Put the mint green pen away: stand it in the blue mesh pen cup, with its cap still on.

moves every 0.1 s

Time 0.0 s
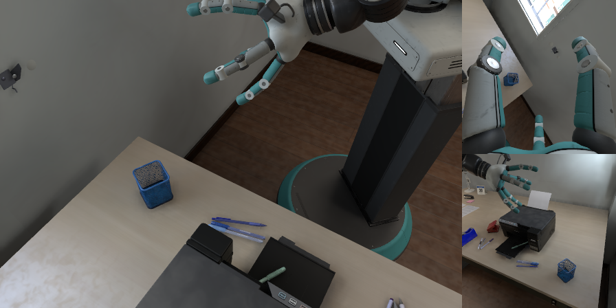C550 R494589384412547512519511598158t500410647i585472647m553573647r447573647l415472647e594499445

R501499502
Ri502499499l498499499
Ri510497495l490497495
Ri519494489l481494489
Ri518494489l482494489
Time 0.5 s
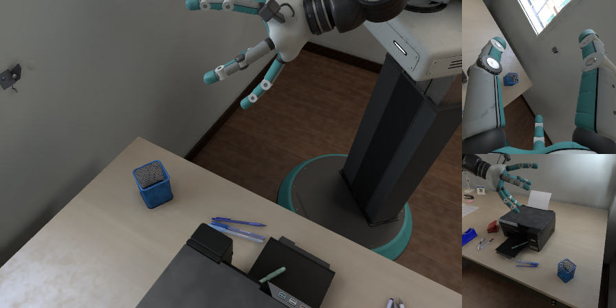C550 R494589384412547512519511598158t500410647i598468640m553573647r447573647l402468640e594499445

Ri516495489l484495489
Ri511496491l489496491
Ri507498494l493498494
hold
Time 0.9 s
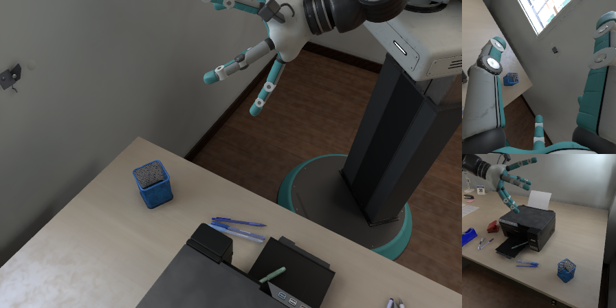C550 R494589384412547512519511598158t500410647i611464630m553573647r447573647l389464630e594499445

hold
R502502499498501500500t500504500m498497500r502497500
R504507496497503499500t500507500m496494500r504494500
R508515493494506498500t500510500m494492500r506492500
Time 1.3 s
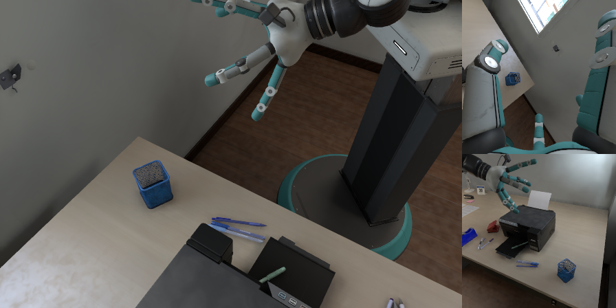C550 R495591383413548513523514596152t500416647i612464629m549568647r451568647l388464629e593499444

R511522491490509497500t500510500m494492500r506492500
R514529490487512496500t500508500m494492500r506492500
R515533490485515495500t500506500m494492500r506492500
R516536490483517495500t500505500m494491500r506491500
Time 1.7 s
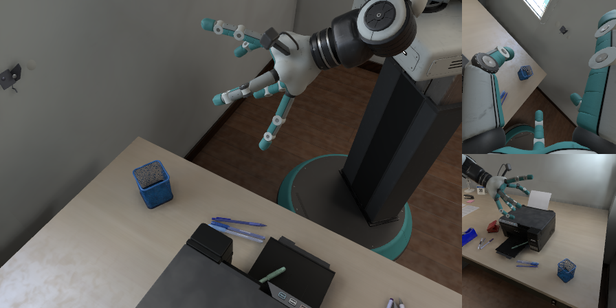C550 R500603378419555518539528588131t500426647i612464629m543559647r457559647l388464629e590503435

R516537491483518495500t500506500m494491500r506491500
R516537491483518496500t500507500m494491500r506491500
R516537491483518496500t500507500m493491500r507491500
R516538492483518496500t500508500m493491500r507491500
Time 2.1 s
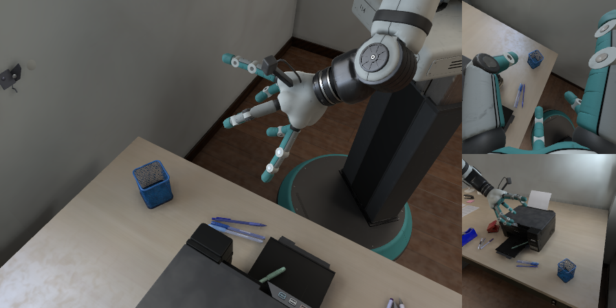C550 R508621374430567524564546561105t500435647i612464629m534547647r466547647l388464629e587509426

R515539492484518496500t500508500m493491500r507491500
R516540491484518496500t500508500m493491500r507491500
R516539491484518496500t500508500m493491497r507491497
R516539491483518496500t500509499m493490492r507490492
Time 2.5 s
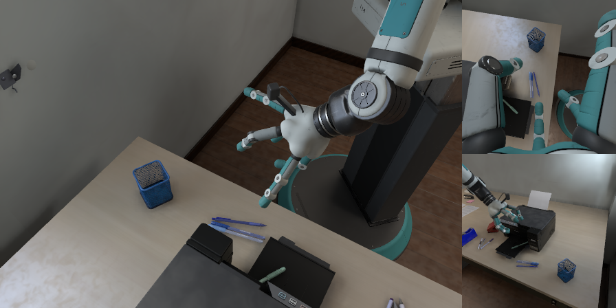C550 R515639369440576525580552530079t500445647i612464629m526536645r474536645l388464629e584516417

R516539492483518496500t500510500m493491489r507491489
R516538492484518496500t500510499m494491489r506491489
R515537491484518496500t500510495m498496494r502496494
R515537490483518496500t500511491m498497497r502497497
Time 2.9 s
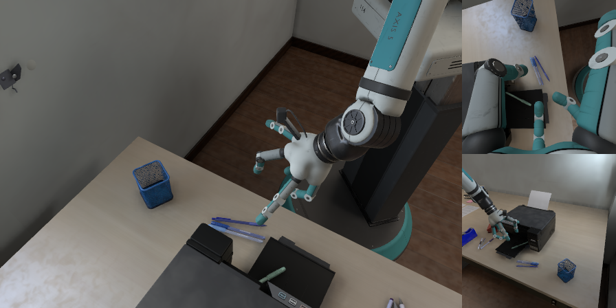C550 R521656365451585521586551494055t500459643i612464629m519526634r481526634l388464629e581523411

R515536490483519496500t500511489
R516534490483519496500t500509493m500501500r500501500
R515534490483518495500t500504498i498500502m497496497r503496497l502500502
R514531490484517495500t500498501i501500500m499499499r501499499l499500500
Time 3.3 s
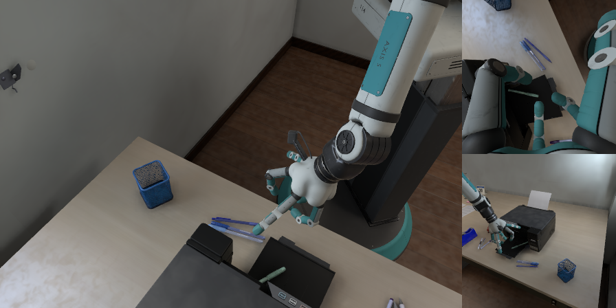C550 R528672360462592511582539459045t500468635i612463630m517524632r483524632l388463630e578530406

R512528490485517495500t500500498
R511524490486516495500t500501498m500499500r500499500
R510522491487514495500t500506496i497501502m498496498r502496498l503501502
R508519491487512496500t500500499i501499499m500500501r500500501l499499499
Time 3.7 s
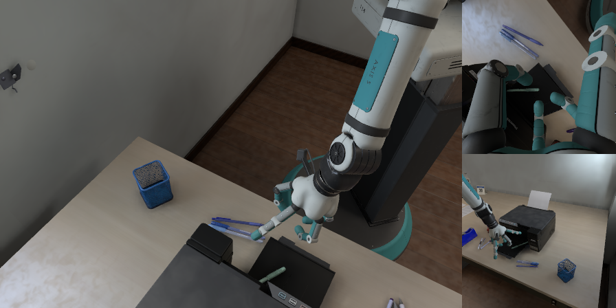C550 R532682355469595502573526437042t500470633i611464631m517523632r483523632l389464631e576536403

R507517492489511496500t500501499i501499499m499499500r501499500l499499499
R505514493490510496500t500499500i504499496m502503501r499503501l496499496
R504513493491509496500
R503511494492508497500
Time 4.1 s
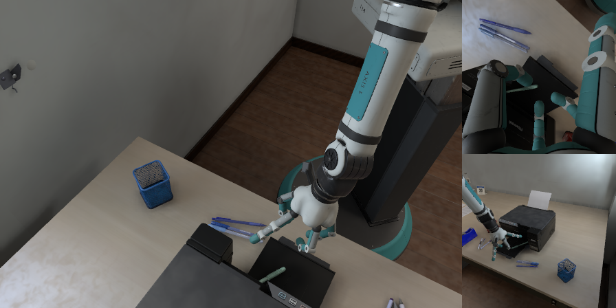C550 R534689351474596492564511424043t500470632i611464631m517524632r483524632l389464631e574540401

R502510495494507497500i502499498l498499498
R500507495495505498500
R499506495495504498500i504498496l496499496
R499505497496503499500i503499497l497499497
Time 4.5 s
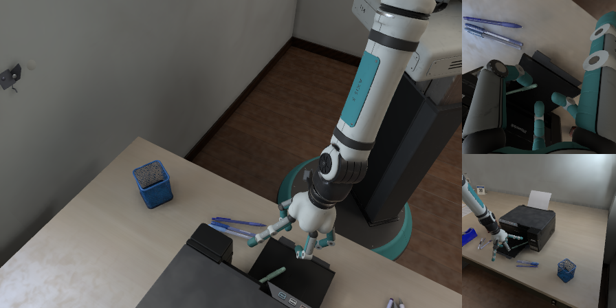C550 R534693348477596486556502417045t500470632i612464630m518525632r483525632l389464631e572543400

R499503498497503499500
R500501499i501500499
R501500500499501500500
R501500501
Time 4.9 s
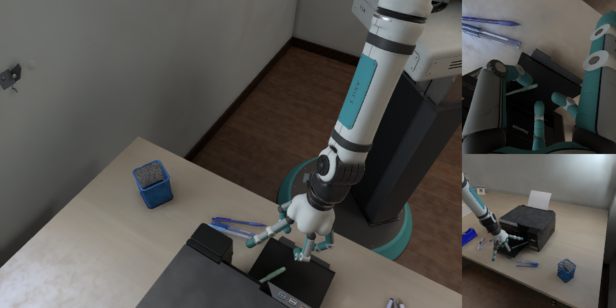C550 R534694347477596485554500416045t500470632i612464630m518525632r483525632l389464631e572544400

hold
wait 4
R501498502
hold
R501498502
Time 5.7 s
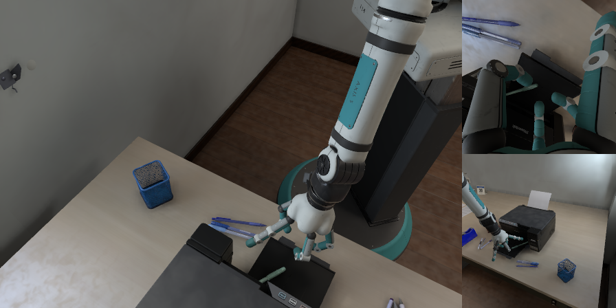C550 R534694347477596485554500416045t500470632i612464630m518525632r483525632l389464631e572544400

hold
hold
R501501498m499499500r501498500l499499498
R500504494t500503500m497496500r502496500
R499508490t500507500r502496500
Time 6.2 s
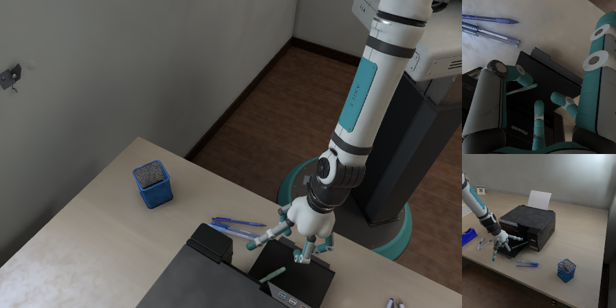C550 R534695345477596485554500416040t500471632i612464630m517523632r484522632l391464632e572545399

R497510487t500506500m497496500r503496500
R495512486t500505500m497496500r503496500
R493513487t500499500i501499499m500499500r500499500l496499496
R491513488t500503499i500500499m498498499r501498499l497499497
